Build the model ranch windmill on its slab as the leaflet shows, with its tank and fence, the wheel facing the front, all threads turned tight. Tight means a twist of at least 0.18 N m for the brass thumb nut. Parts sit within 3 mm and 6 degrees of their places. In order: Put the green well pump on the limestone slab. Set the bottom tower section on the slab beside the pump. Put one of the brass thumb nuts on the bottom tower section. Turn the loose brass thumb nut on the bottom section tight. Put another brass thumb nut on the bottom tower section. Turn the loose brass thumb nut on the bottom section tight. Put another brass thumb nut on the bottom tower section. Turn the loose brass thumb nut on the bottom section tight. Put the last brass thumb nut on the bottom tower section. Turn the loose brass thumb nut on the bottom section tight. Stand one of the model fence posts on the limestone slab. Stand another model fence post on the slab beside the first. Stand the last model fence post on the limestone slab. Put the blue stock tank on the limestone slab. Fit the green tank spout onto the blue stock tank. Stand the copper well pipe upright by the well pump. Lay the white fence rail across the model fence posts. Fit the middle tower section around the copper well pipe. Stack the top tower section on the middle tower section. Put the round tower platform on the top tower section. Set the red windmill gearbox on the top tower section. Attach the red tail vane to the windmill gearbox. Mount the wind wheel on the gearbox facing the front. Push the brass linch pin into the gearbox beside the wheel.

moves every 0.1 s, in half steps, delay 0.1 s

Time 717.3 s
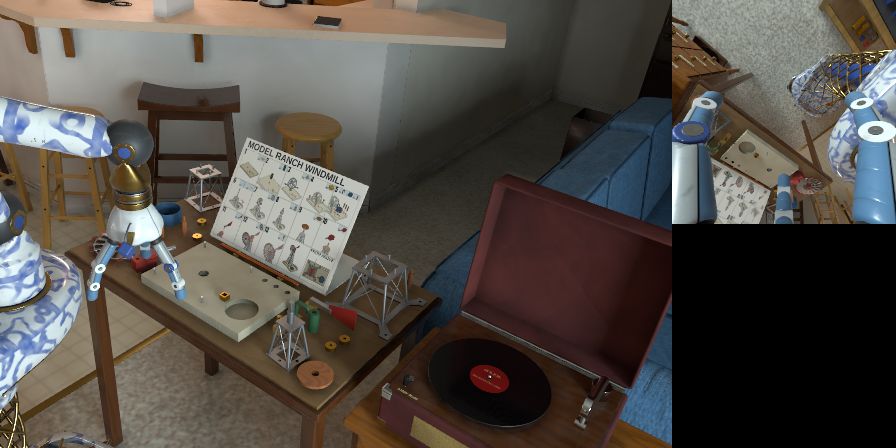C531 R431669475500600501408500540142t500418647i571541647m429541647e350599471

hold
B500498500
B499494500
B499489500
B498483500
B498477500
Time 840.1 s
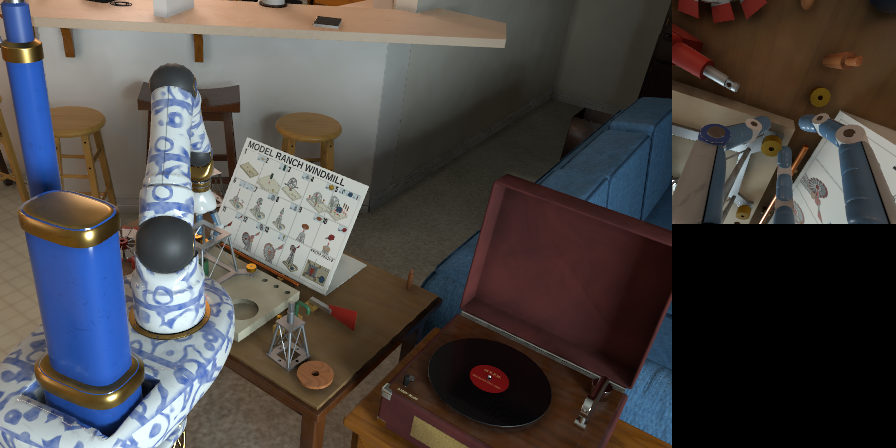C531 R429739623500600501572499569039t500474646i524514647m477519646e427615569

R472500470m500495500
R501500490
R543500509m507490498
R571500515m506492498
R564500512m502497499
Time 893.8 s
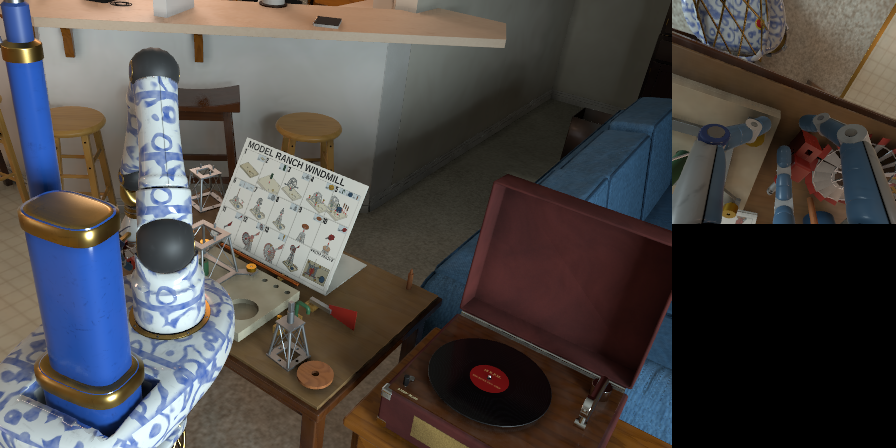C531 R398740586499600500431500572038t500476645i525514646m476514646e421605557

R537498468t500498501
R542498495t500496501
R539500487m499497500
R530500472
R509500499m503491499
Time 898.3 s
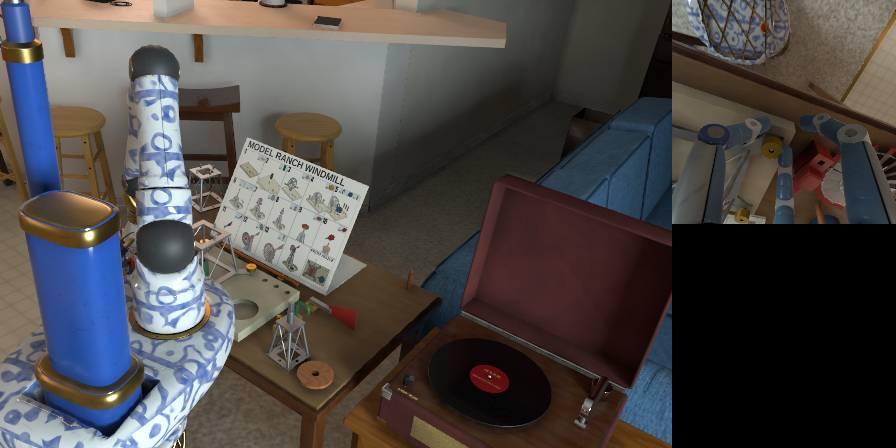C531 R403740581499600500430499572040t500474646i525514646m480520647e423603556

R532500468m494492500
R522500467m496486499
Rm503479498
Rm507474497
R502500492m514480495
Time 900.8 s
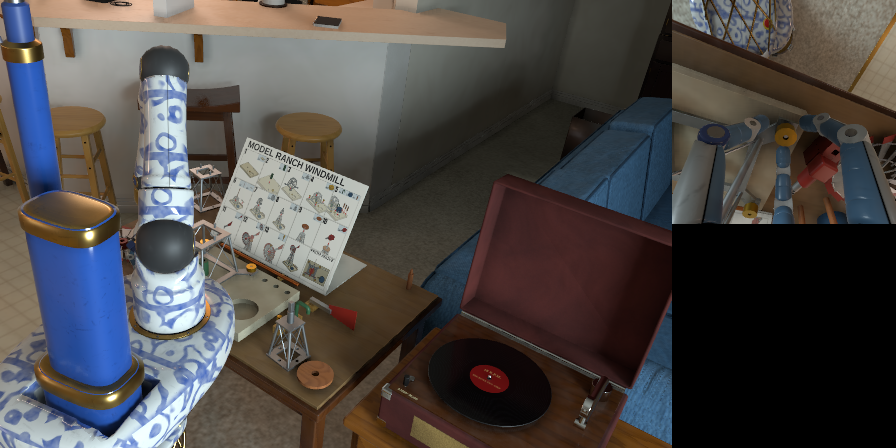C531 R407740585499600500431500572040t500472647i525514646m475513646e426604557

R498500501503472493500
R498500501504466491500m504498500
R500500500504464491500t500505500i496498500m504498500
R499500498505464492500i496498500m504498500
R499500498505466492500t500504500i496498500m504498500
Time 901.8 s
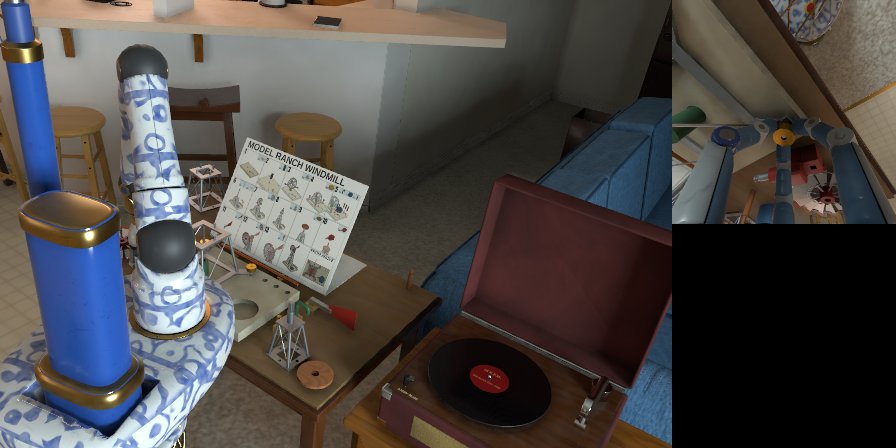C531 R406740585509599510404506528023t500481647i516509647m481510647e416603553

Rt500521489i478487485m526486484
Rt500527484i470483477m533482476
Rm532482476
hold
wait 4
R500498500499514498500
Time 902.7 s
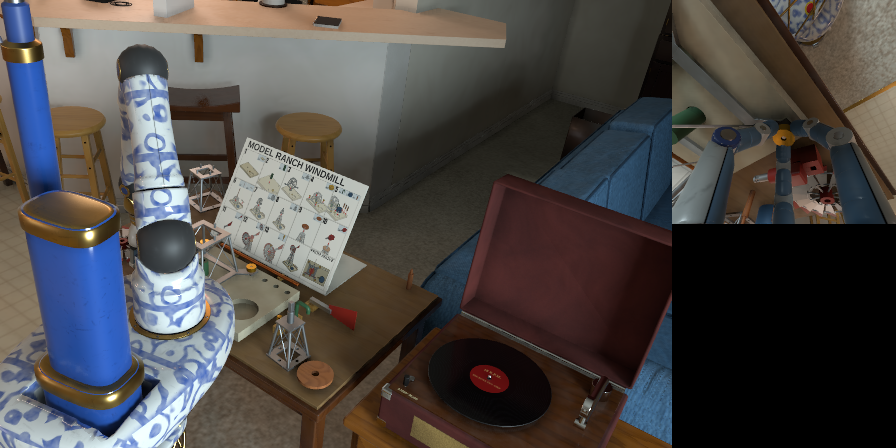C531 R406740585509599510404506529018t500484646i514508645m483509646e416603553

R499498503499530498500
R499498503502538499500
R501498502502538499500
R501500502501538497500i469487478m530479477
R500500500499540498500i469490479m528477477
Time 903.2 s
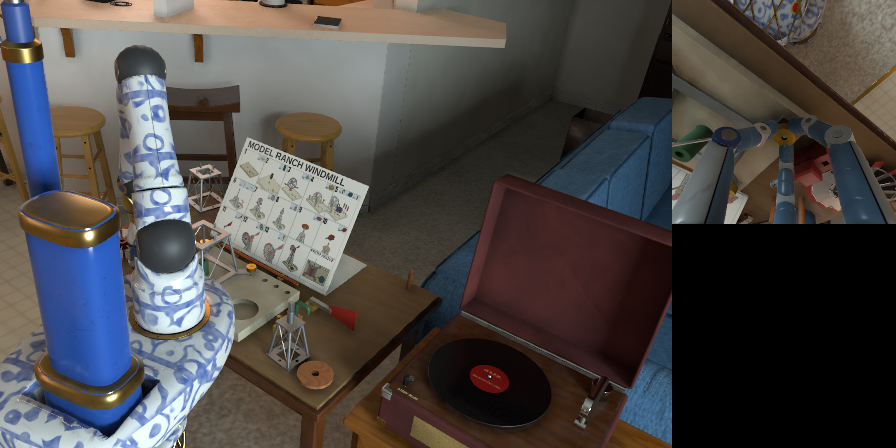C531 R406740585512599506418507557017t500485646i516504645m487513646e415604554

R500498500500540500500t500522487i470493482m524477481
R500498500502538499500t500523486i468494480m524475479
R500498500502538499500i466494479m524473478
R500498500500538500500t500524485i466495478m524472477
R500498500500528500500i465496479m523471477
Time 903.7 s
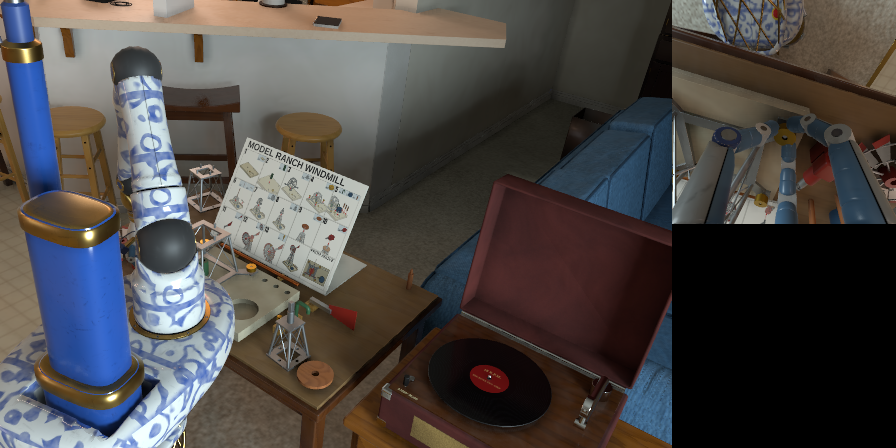C531 R406740585513599501444506582017t500485646i516503645m488514645e413604554

R500498500500518500500
R500498500500514500500i465497479m522470477
R501498502500514500500
R500500500500498500500t501524485i465499479m522468477
R500500500500494500500
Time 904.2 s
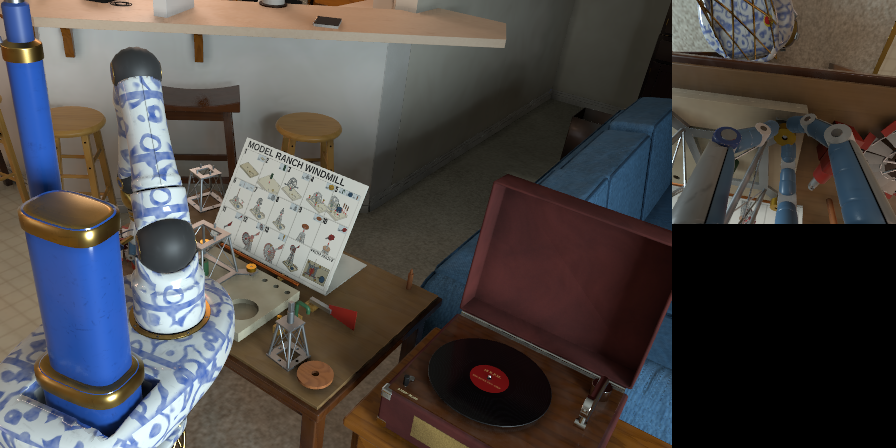C531 R406740585513599500451506587017t500485646i516503645m488513645e413605554

Rt501524485i464500479m521467477
hold
Rt501524485i464501479m521467476
Rt501521487i468497481m523472478
Rt500509495i487498494m511489493
Rt500499500i500500501m500500501
Rt500499500i501501500m499500500
Rt500499500i501502500m498500500
Rt500499500i501502500m498500500
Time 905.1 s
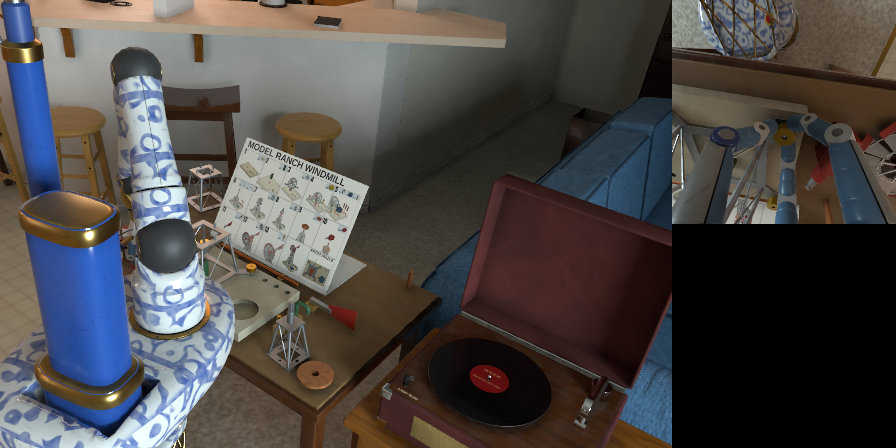C531 R406740585513599500451506587022t500482646i518503645m486515646e413605554

Rt500495500i503504500m496501500
Rt500493500i505507501m493500500
Ri506509502m493499500
Ri506509502m496498500
R500500500i505510502
Ri501505501
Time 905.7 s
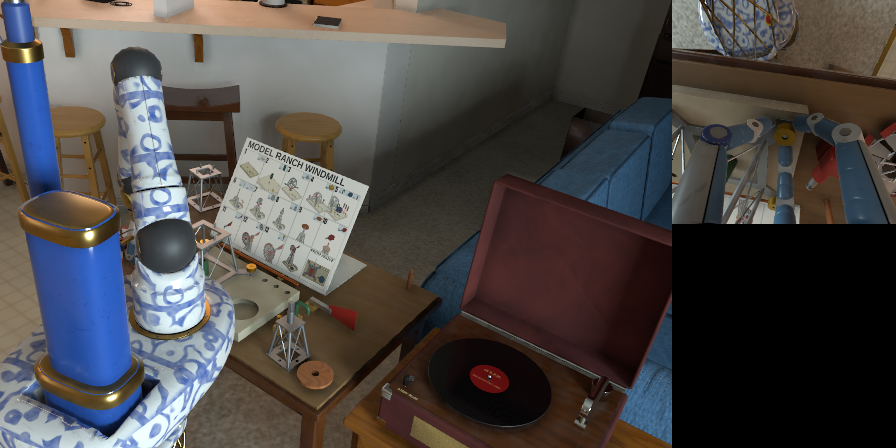C531 R406740585513599500451506587035t500475646i523512646m478514646e413605554

R500496500i498500500m500499500
R497480499
R494458501
R492446517499500503500
R488444538500500504500i499499500
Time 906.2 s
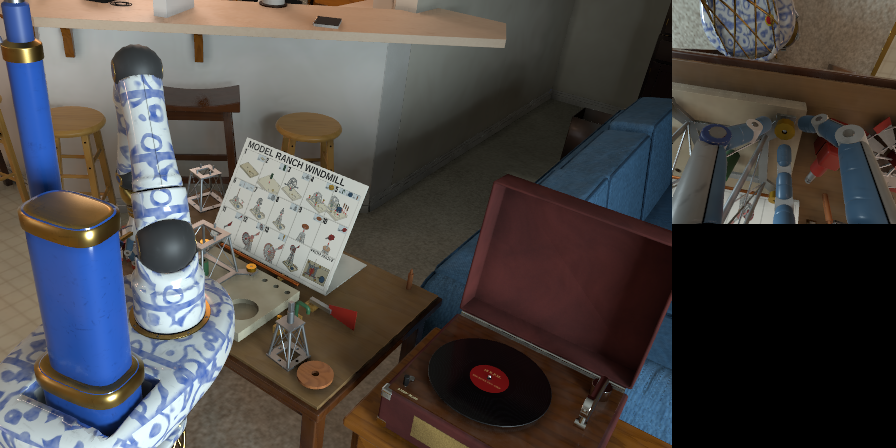C531 R405734585513599500451506587035t500475646i522513646m478513646e416601550

R486454565500500504500
R484460585499498506500
R483470598500498507500
R480476601501498506500
R482484603501498506500
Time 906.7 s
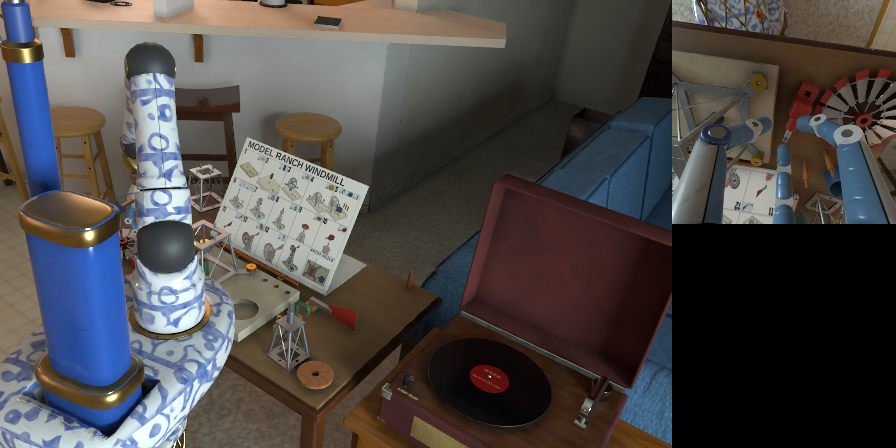C531 R402723606508600500450504586034t500475646i522513646m478513646e421604556

R483488602501498506500
R490496602501498506500
R493504599501498506500
R498518584501498506500
R502528564503498508500
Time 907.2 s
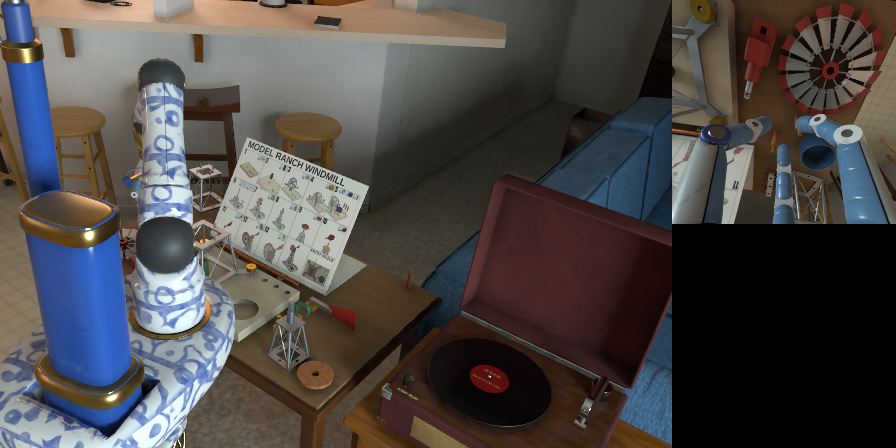C531 R398721633503600500448502585034t500475646i522513646m478513646e422618570

R503534538503498505500
R500534514
R499524503
hold
hold
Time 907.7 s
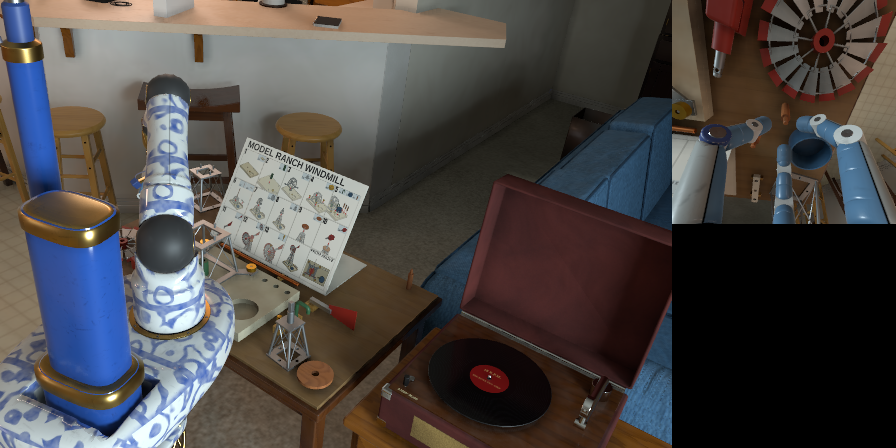C531 R399729640500600501447500585034t500475646i522513646m478513646e423624575

hold
hold
R497514499501498502500
R496530498
R497540499500498500500
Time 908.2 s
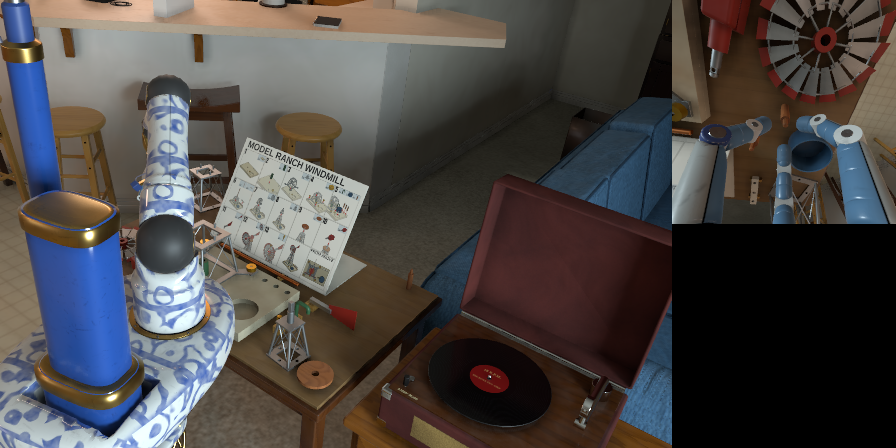C531 R398732640500600501446499584034t500475646i522513646m478513646e422625576

R497538499
R498532501
R500524500
R500514500
hold
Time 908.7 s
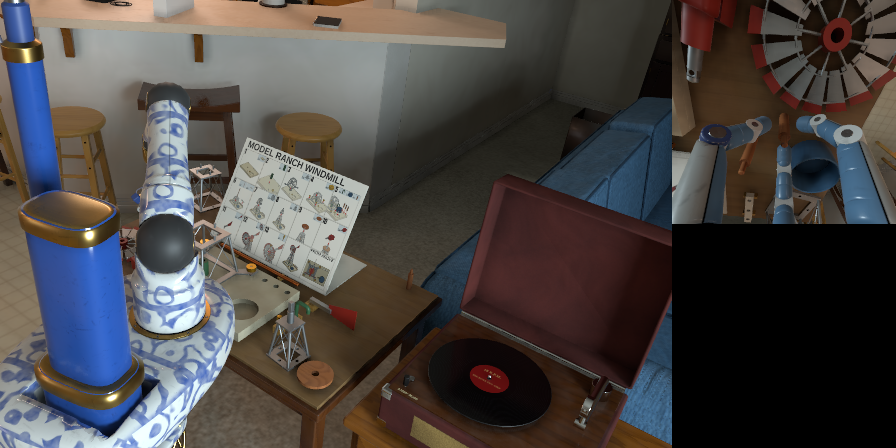C531 R398740640500600501445499584034t500475646i522513646m478513646e422630578

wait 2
Rt500504500i496498500m503498500
hold
Ri496498500m504498500
Rt500504500i496498500m504498500
Rt500504500i496498500m504498500
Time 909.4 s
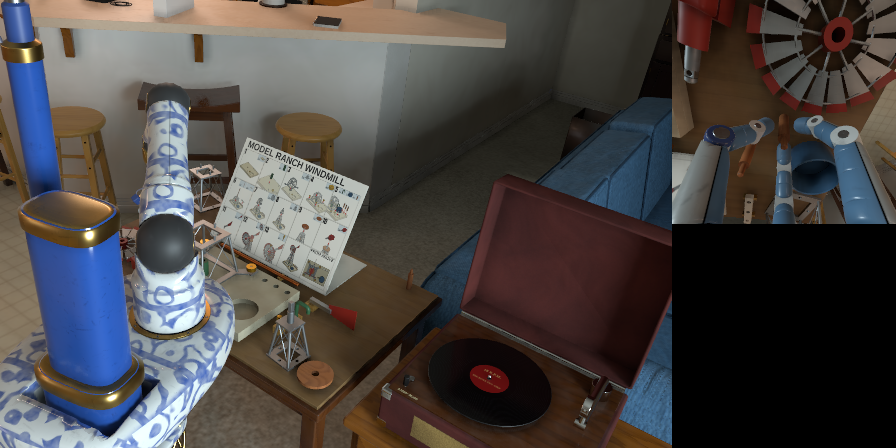C531 R398740640500600501445499584026t500479646i518511646m482511646e422629578

Rt500504500i496497500m504498500
Rt500504500i496497500m504497500
Rt500504500i496497500m504497500
Rt500504500i496498500m504497500
Rt500504500i496498500m504498500
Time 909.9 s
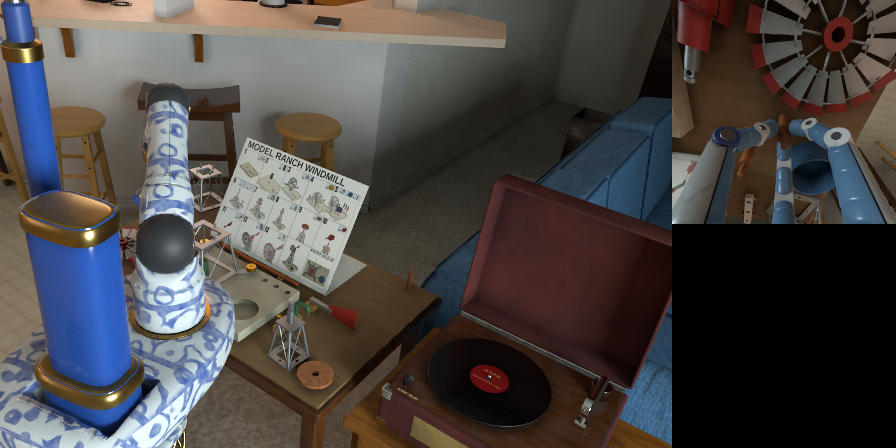C531 R398740640500600501445499584014t500485646i512507647m487507647e422629578

Rt500500501i499500500m501500500
Rt500503498i494497497m505497497
Rt500507496i489494493m510494494
Rt500510494i486492491m514492491
Rm513493492
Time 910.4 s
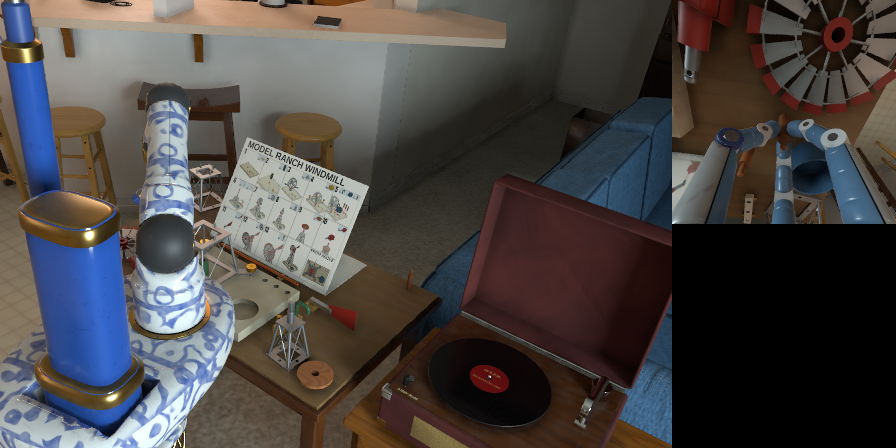C531 R398740640500600501445499584010t500487646i510506646m489506646e422629578

Ri488493493
Rm512493493
hold
hold
R503476498
R510454494
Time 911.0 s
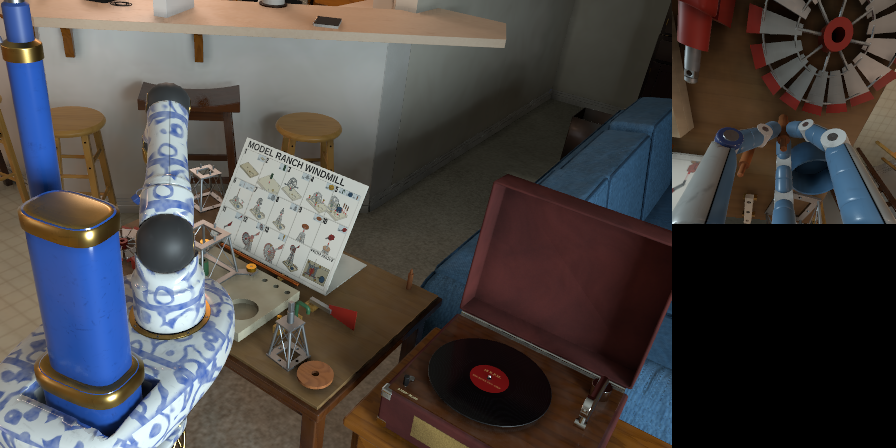C531 R398738640500600501445499584009t500487645i510506646m489506646e422628578

R530444484500498500500
R554444476
R573448469500498500500
R582454466
R586460461
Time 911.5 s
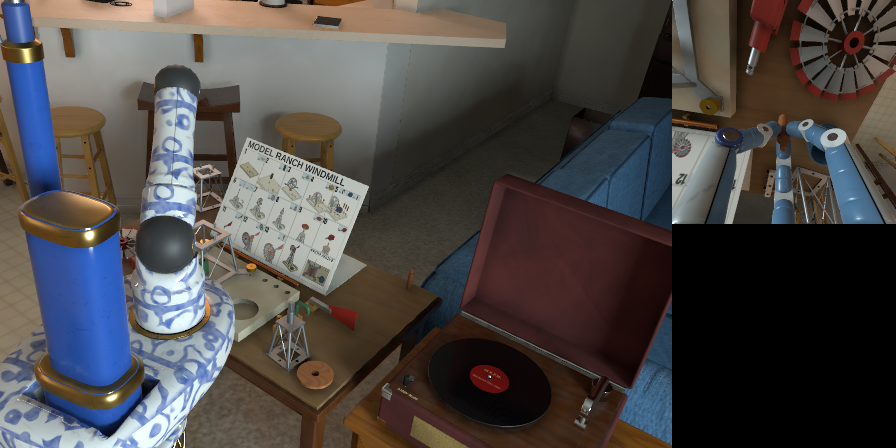C531 R413724633500600502444498583009t500487645i510506646m489506646e431614569

R590468459497498499500
R590474456
R589476454
R589480450
R586484449
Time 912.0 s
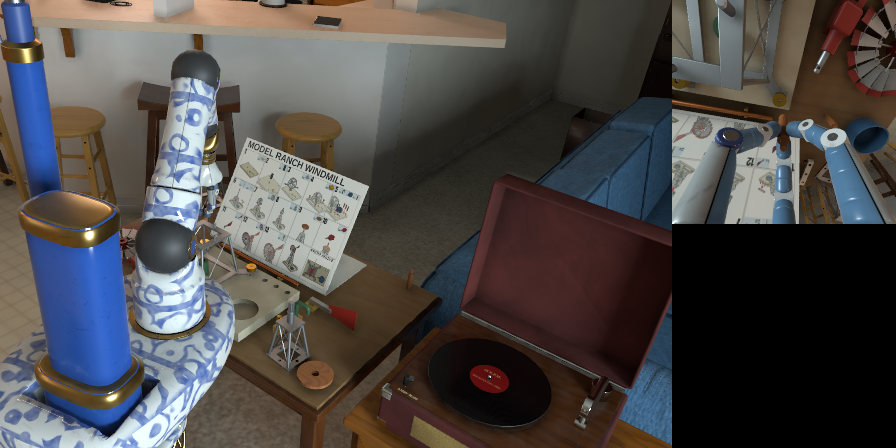C531 R437717620500600502443499582009t500487645i510506646m489506646e443603557

R587486446
R586488445
R585494443
R583498440
R580506436
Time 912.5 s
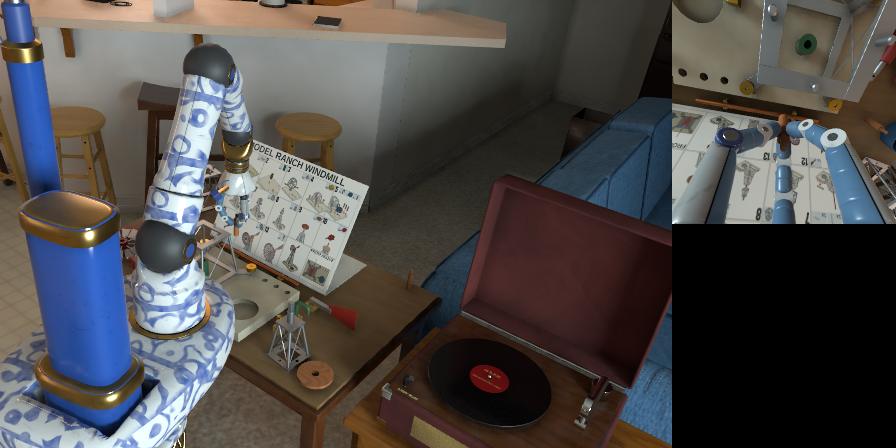C531 R459715604500600501443499582009t500487645i510506646m489506646e451597545

R575514435500502500500
R567530437
R554544443497502499500
R536556456497502499500
R521556473
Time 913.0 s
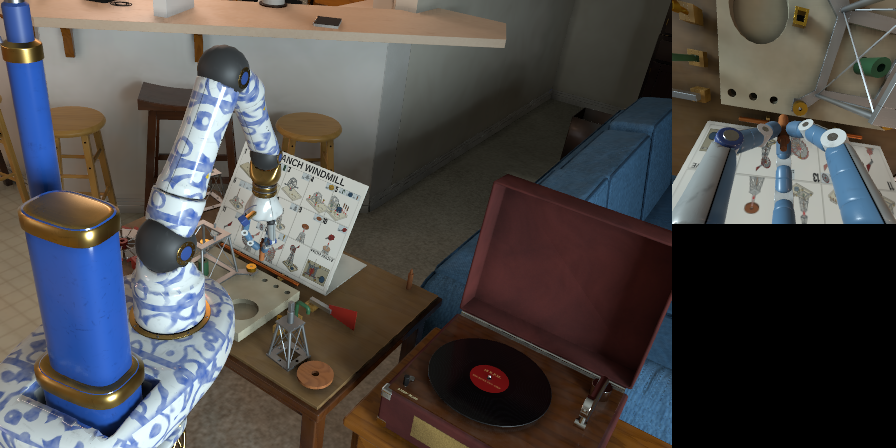C531 R475724588499600501445499583009t500487645i510506646m489506646e459598542

R509548485
R503534493
R499518498
R500506500
hold
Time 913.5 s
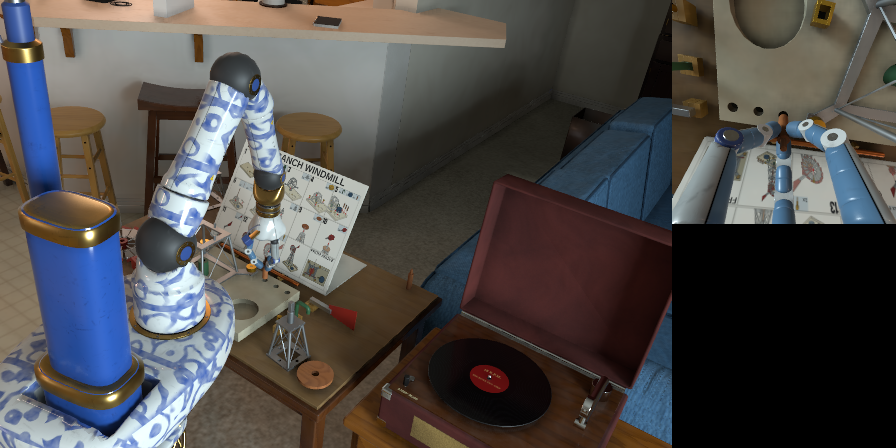C531 R476732586500600501445499583009t500487645i510506646m489506646e462601546

hold
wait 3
R499502498505502497500
R497504495513502494500
R496506493516500492500
R496506493515500493500
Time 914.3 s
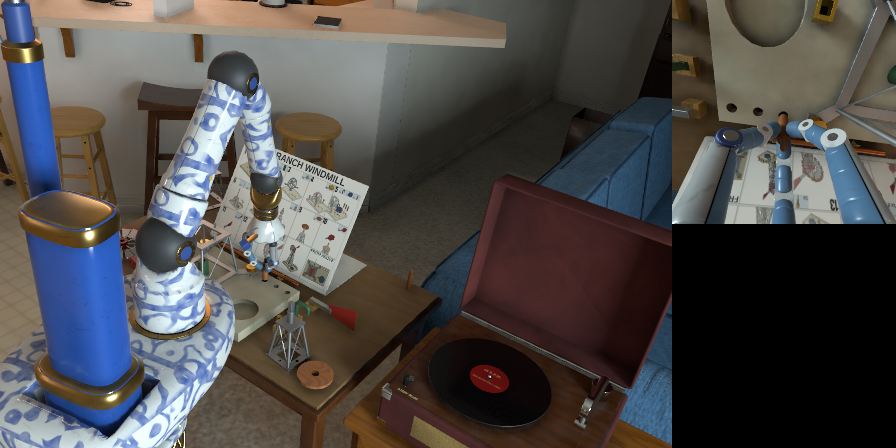C531 R476733586504600508445495584009t500487645i510506646m489506646e460600545

R497506495511500495500
hold
hold
R499500498497500499500
R499502498494500501500
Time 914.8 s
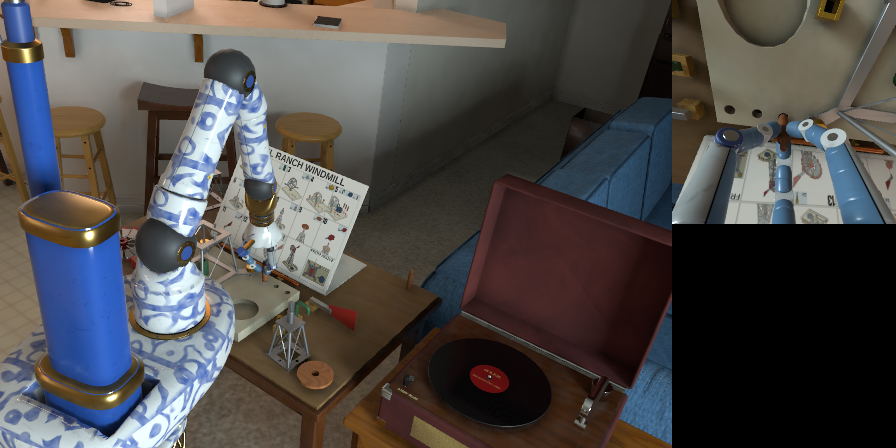C531 R476734585506599512445493583009t500487645i510506646m489506646e459599545

R500502500493500504500
R502502503491500505500
R503502505489500505500
R501504506489500505500
R503506505493500504500
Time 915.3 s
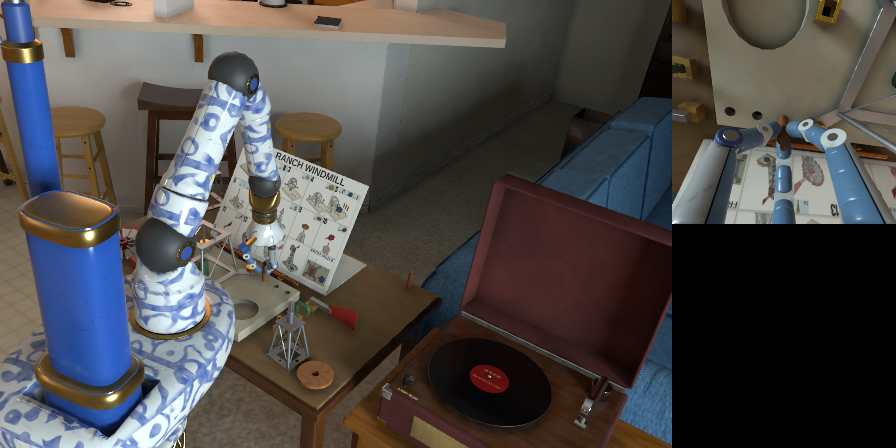C531 R476735586502600504445498584009t500487645i510506646m489506646e461601547

R502508503495500503500
R501508502
R501508502
R500508500
R500506500
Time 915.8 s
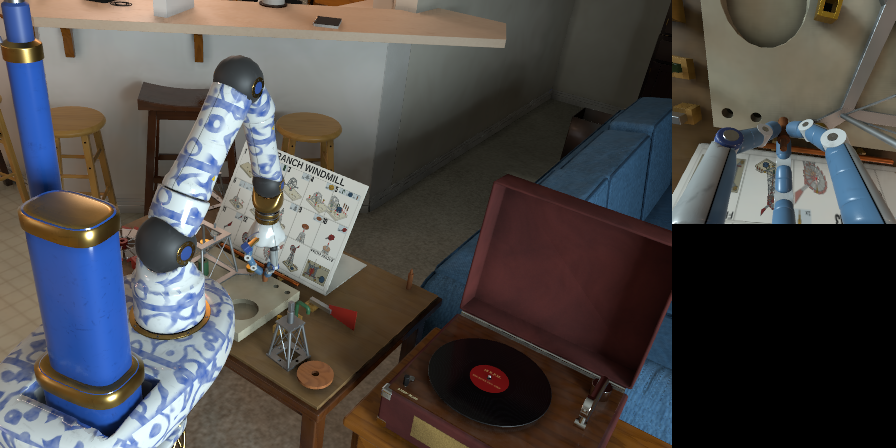C531 R476737586500600501445499584009t500487645i510506646m489506646e463603549

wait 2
Rt500505498i494496497m506496497
Rt500501500i499500500m501500500
Rt500499500i501501500m499500500
Rt500498500i501501500m499501500
Rt500498499i502501499m498501499
Rt500497500i502501500m498501500
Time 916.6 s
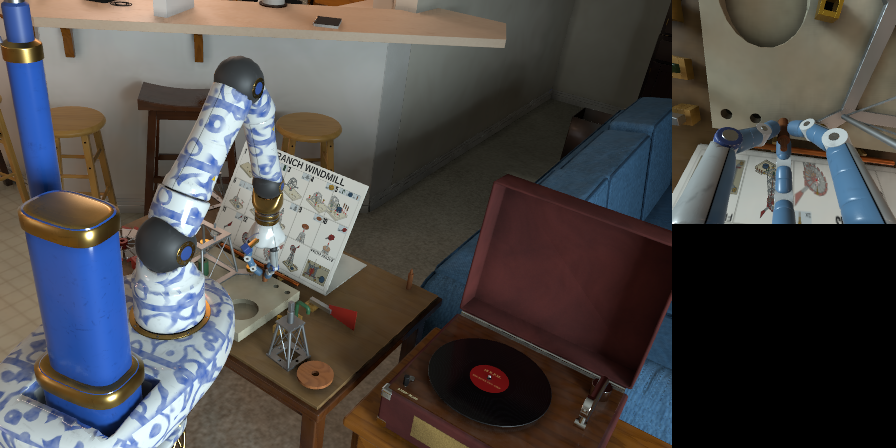C531 R476737586500600502445499584013t500485646i512507646m487507646e463604550

Rt500495500i506503500m495503500
hold
Rt500497501
Rt500498501
Rm499501501
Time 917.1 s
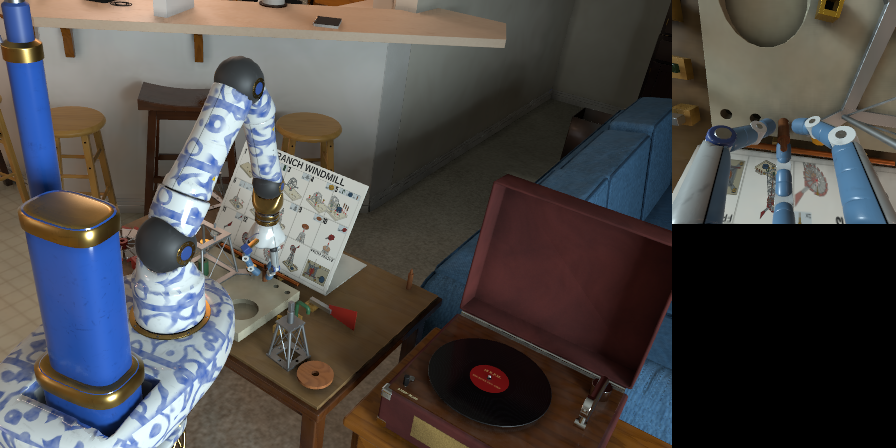C531 R476738586500600502445499584025t500479647i518510646m482510646e463604550

Ri500501500
R500486500
R499466498
R498448501
R498438504
R493434516500498500500
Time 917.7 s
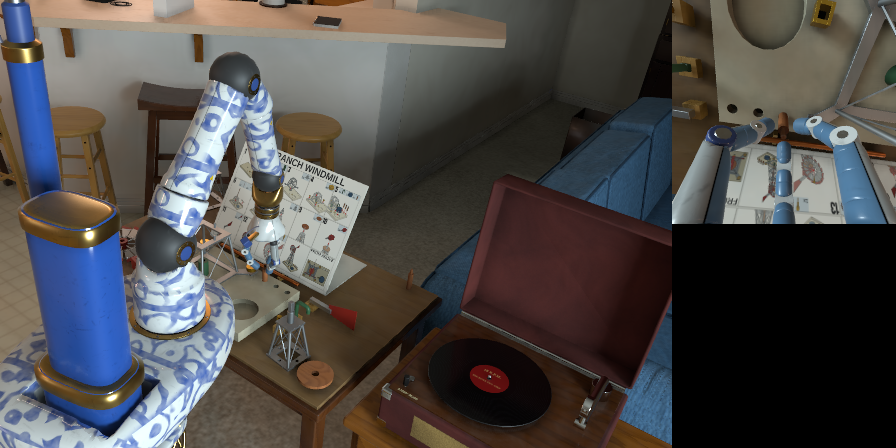C531 R476729586501600502445499584026t500479647i518511646m482511647e460598543

R481432533
R462438549498498501500
R447448563498496501500
R438462567500496500500
R432472568500496500500
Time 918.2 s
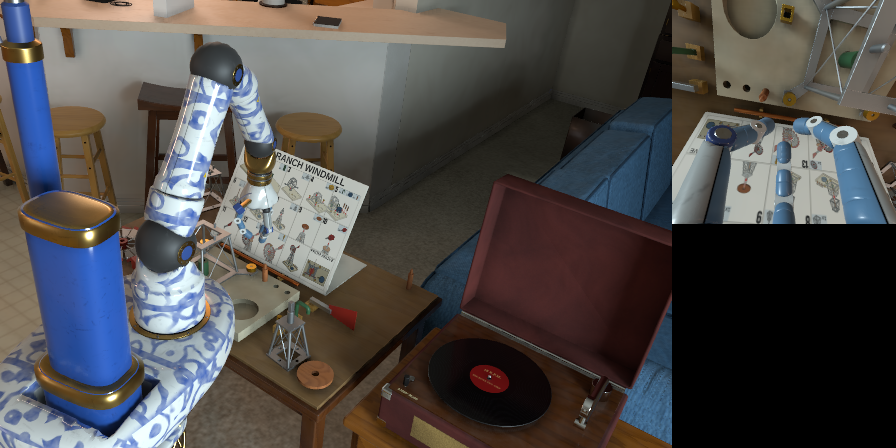C531 R467713598501600501443499582026t500479647i518511646m482511647e452595541

R426480567500496500500
R422488567500496500500
R422494565501496502500
R421500563501496502500
R420506561500496500500
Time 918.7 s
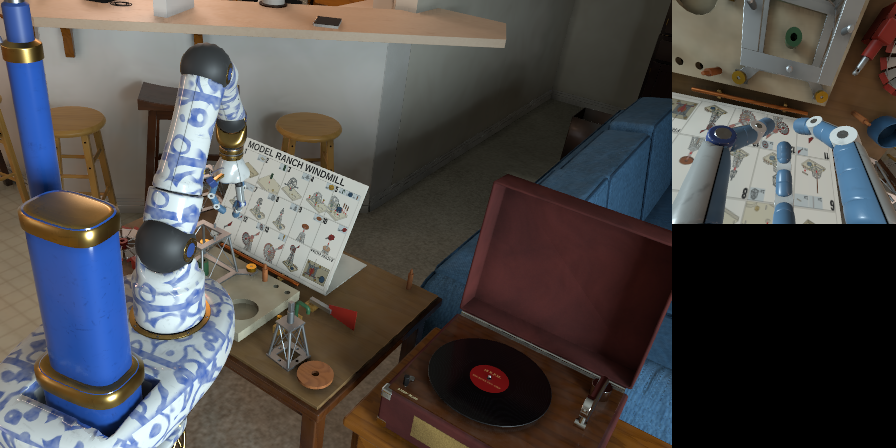C531 R447709616500600501440500580026t500479647i518511646m482511647e446600552

R419510562500494500500
R420516561503494501500
R422524560503494501500
R425532558501494502500
R430542555501494502500
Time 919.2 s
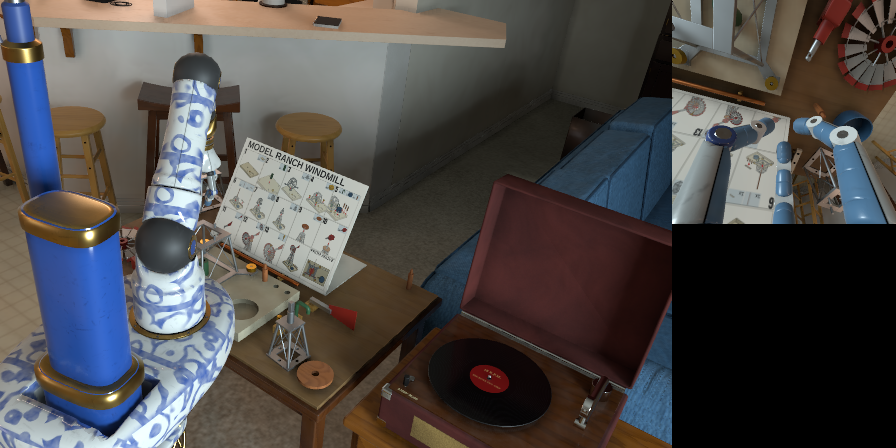C531 R426713633501600500436500577026t500479647i518511646m482511647e438612566

R443548545503494501500
R459552532503494501500
R476550522503494501500
R492542510
R499526503
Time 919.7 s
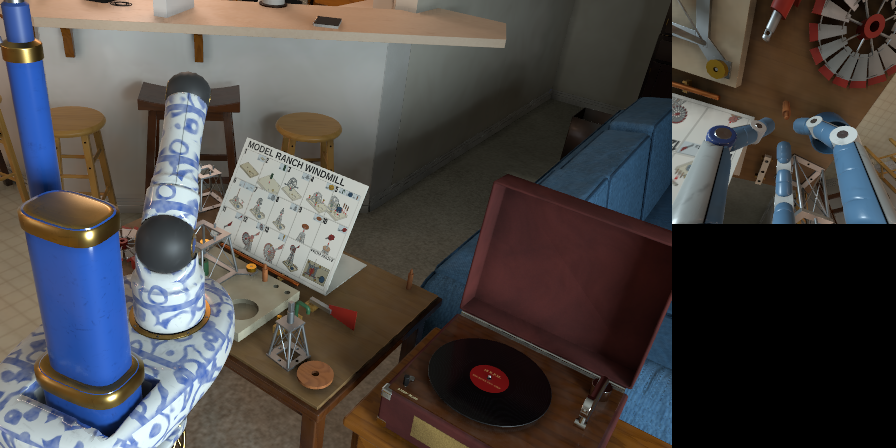C531 R414726643500600501432500574026t500479647i518511646m482511647e433623576

R500510500
R502502499500500500500
R502500499
hold
hold
hold
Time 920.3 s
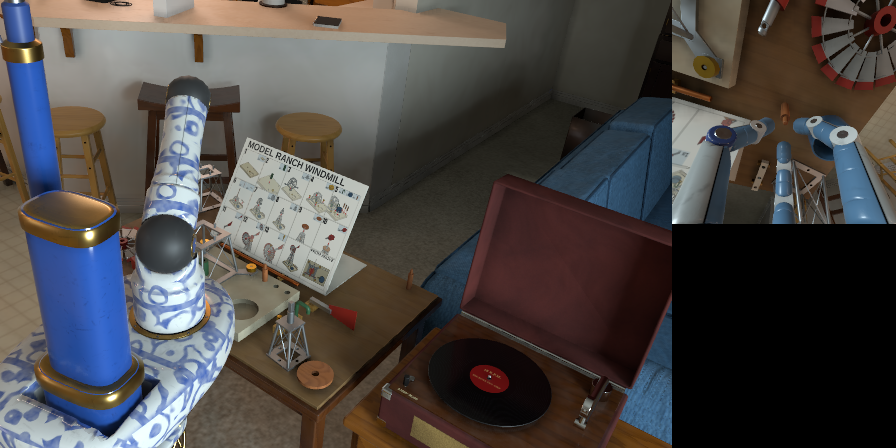C531 R414729643500600501432499574026t500479647i518511646m482511647e433624576

R499514498
R496530498
R497540499
R499538498
R499532498
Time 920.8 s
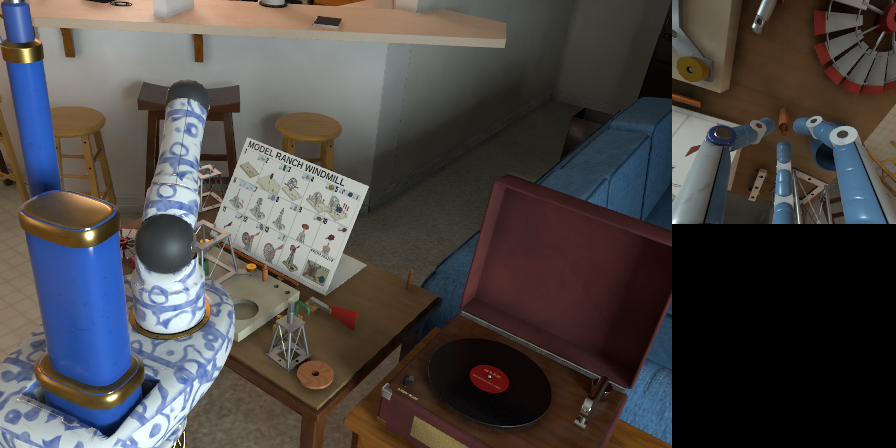C531 R414736643500600501432500573026t500479647i518511646m482511647e432628579

R500524500
R500514500
hold
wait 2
Rt500505500i497498501m505497500
hold
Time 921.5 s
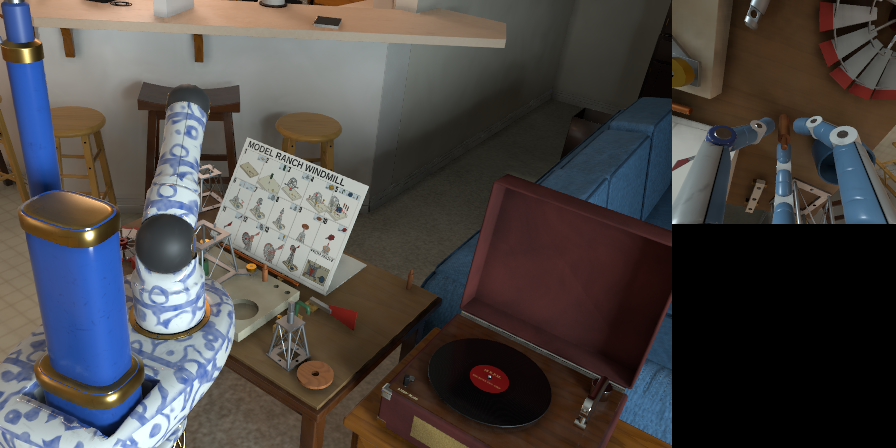C531 R414740643500600501432499573026t500479647i518511646m482511647e432630580

Rt500505500i496497500m505497500
Rt500505500i495497500m505497500
Rt500505500i495497500m505497500
Rt500505500i495497500m505497500
Rt500501500i498499499m502499499
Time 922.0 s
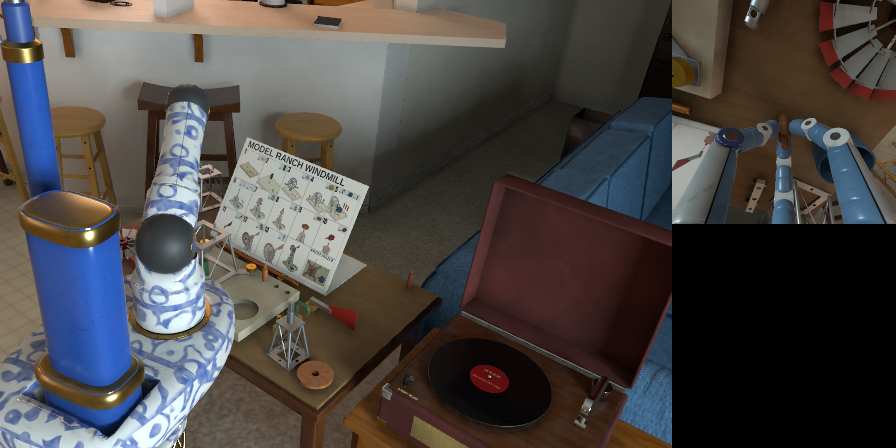C531 R414740643500600501432499573012t500487647i513507648m488507648e432630580

Rt500505497i493496495m507496495
Rt500509495i488493492m512493492
Rt500511494i485492491m515491491
Ri486492492m514492492
hold
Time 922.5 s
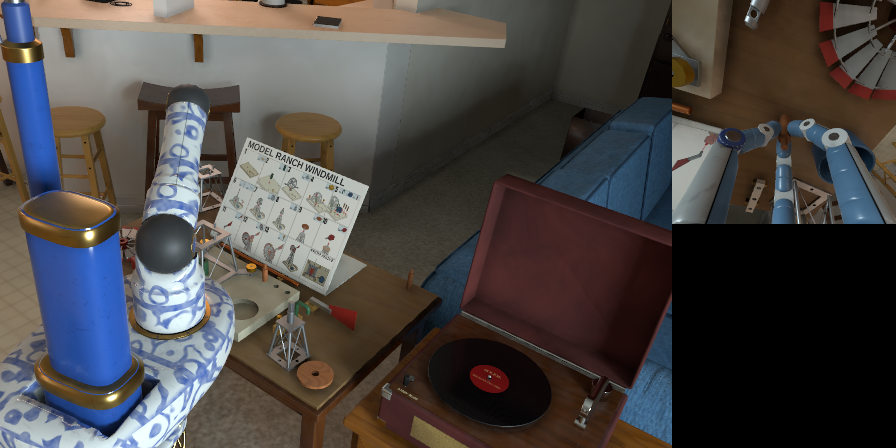C531 R414740643500600501432499573009t500488646i511507646m490506646e432630580

hold
R503476498
R509454492
R524444474
R541446456
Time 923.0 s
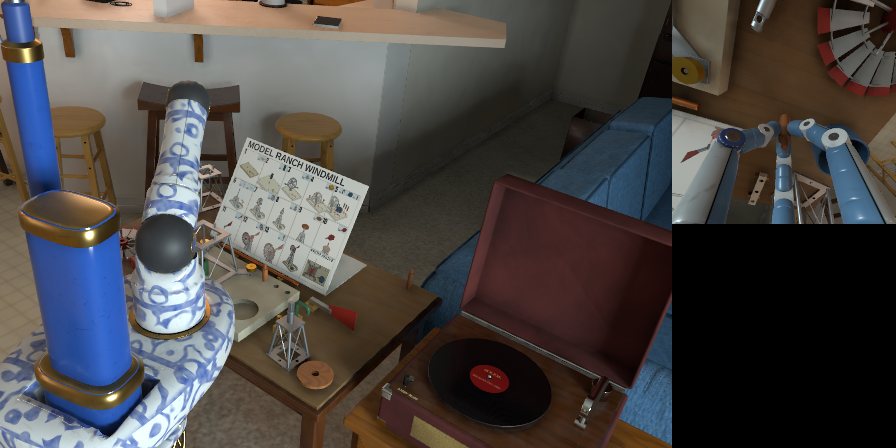C531 R415733642500600501432499573009t500488646i511507646m490506646e434623576

R558448445
R569452441497502499500
R577458438497502499500
R581462438
R583466437
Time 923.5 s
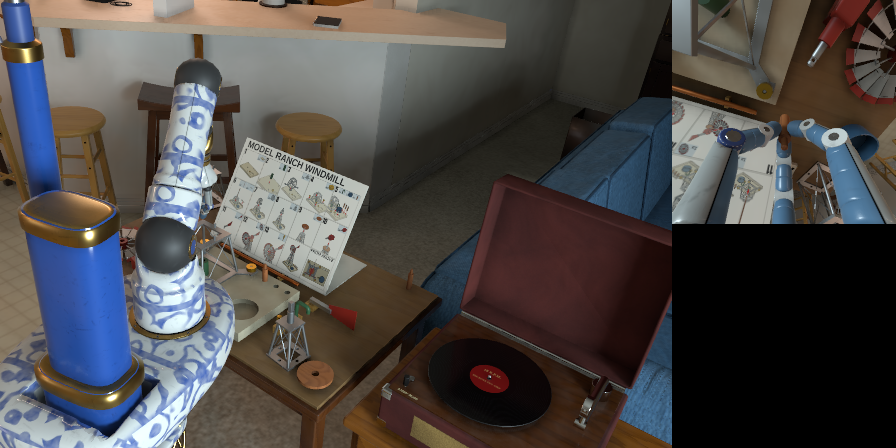C531 R432721626500600502433499574009t500488646i511507646m490506646e443607561

R584470438
R587472439
R587476439
R586480437
R586484437
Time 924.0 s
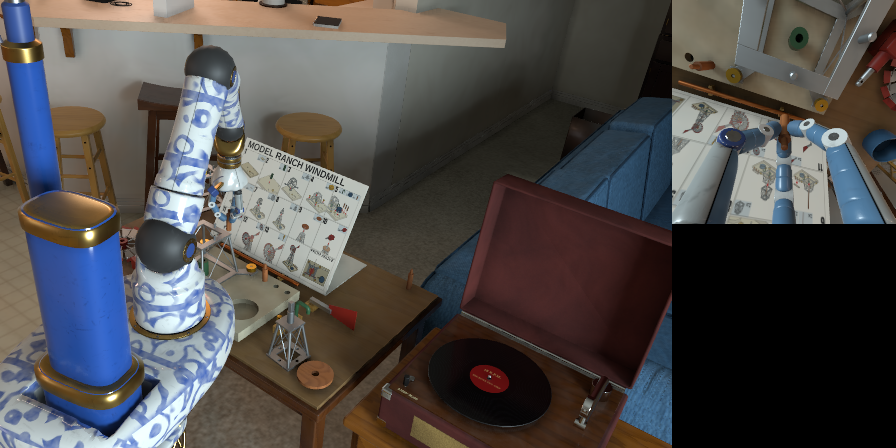C531 R454713609500600501433499574009t500488646i511506646m490506646e451598546

R585488436
R584494434
R581506433
R576518432
R561536439
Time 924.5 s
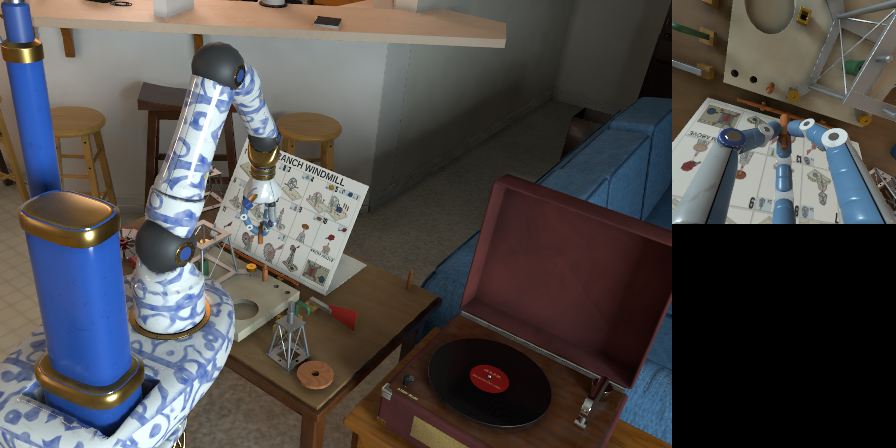C531 R477713591500600501433500574009t500488646i511506646m490506646e457594535

R543552448
R523564465500498500500
R506564480
R498554489
R498538497
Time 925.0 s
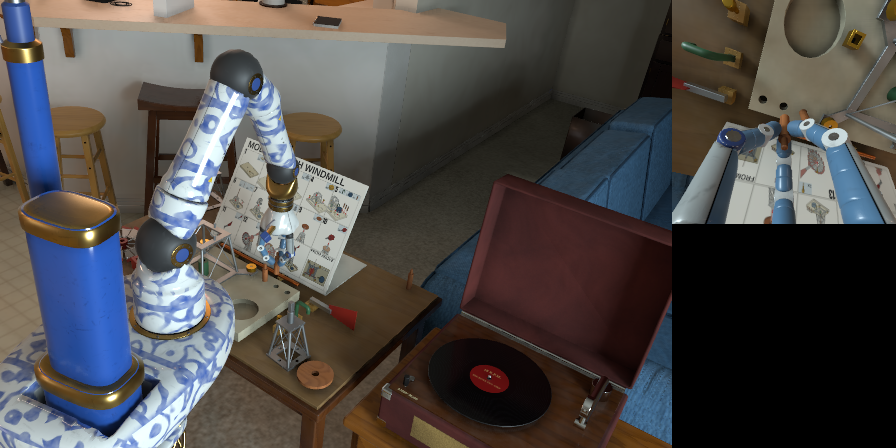C531 R484728580500600501432499573009t500488646i512506646m490506646e465599540

R497520499
R498506501
hold
hold
hold
hold
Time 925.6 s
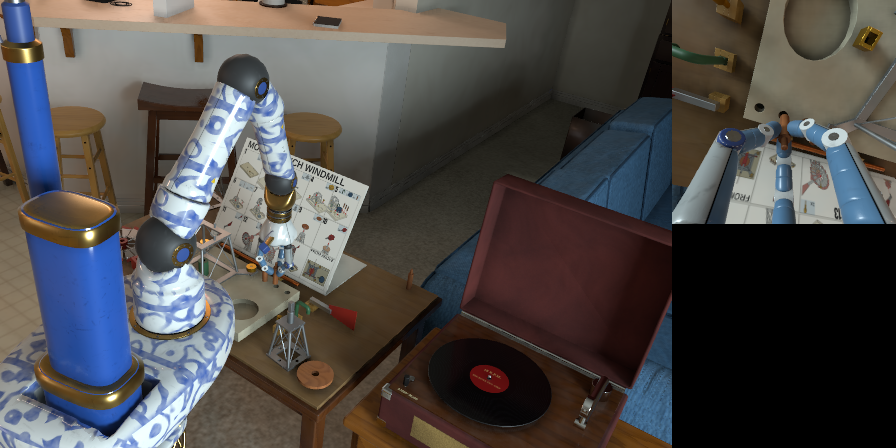C531 R484732580500600501432500573009t500488646i512506646m490506646e466600542

hold
R501502497503500498500
R502506496509500495500
R501510494510500494500
R500508496511500495500
R497506495511500495500
